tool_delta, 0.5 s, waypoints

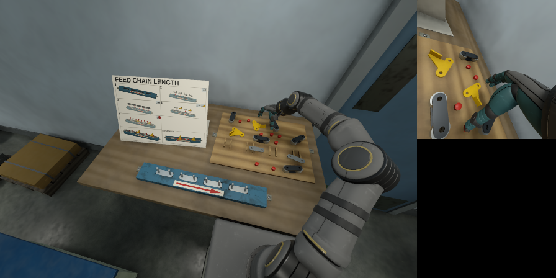R 274 559 576, -1 100 -1, -34 0 94, 81, tips 13 -10 103, 20 89 104, 5 89 105. Base. Head 13 50. Camera 1504, 0 77 64, 100 0 0

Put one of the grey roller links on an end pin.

R425510530500499524500t500500500i500500500m500500500 B500500500
